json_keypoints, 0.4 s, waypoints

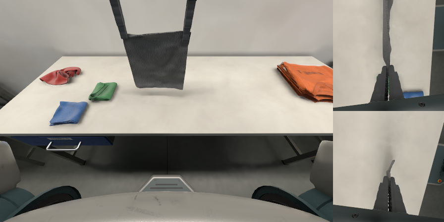R 641 -77 1117, 0 4 -100, -100 1 0, 3. L 640 169 1126, 1 0 -100, -99 -11 -1, 4. Base. Head 0 52. Camera 131 1 1288, 61 0 -79, 0 -100 0
{"right": {"points": [640.4, -82.0, 1236.9, 652.3, -76.9, 1117.0, 629.4, -76.6, 1117.0]}, "left": {"points": [638.5, 169.8, 1245.6, 628.2, 167.9, 1125.5, 651.8, 170.6, 1125.8]}, "base": [0.0, 0.0, 0.000], "head": [0.000, 0.907]}

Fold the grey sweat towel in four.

{"right": {"points": [636.9, -77.7, 1241.1, 647.2, -77.6, 1121.2, 627.2, -77.8, 1121.1]}, "left": {"points": [637.1, 170.8, 1240.8, 627.4, 170.1, 1120.8, 647.4, 170.2, 1120.8]}, "base": [0.0, 0.1, 0.000]}
